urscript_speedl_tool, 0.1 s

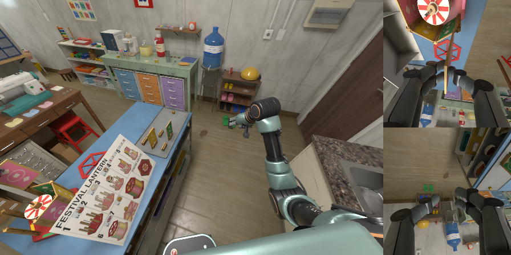R 231 483 468, -7 87 49, -99 -13 8, 26, tips 0 -22 146, 12 21 146, -12 21 147. L -725 475 213, 21 91 37, -95 10 31, 0, tips 0 7 145, 12 -7 147, -12 -7 146. Base. Camera 804, 0 73 69, 100 -1 0

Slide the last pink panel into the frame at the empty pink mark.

speedl(in_tool([0.000, -0.006, -0.001, 0.00, 0.00, 0.00]), a=5) # right
rq_move(202) # right
set_thumb([0.000, 0.000, 0.000]) # right
set_index([0.000, 0.000, 0.000]) # right
set_middle([0.000, 0.000, 0.000]) # right
speedl(in_tool([-0.002, -0.008, -0.003, 0.00, 0.00, 0.00]), a=5) # left
rq_move(255) # left
set_thumb([0.000, 0.000, 0.000]) # left
set_index([0.000, 0.000, 0.000]) # left
set_middle([0.000, 0.000, 0.000]) # left
set_base([-0.038, 0.058, 0.25])
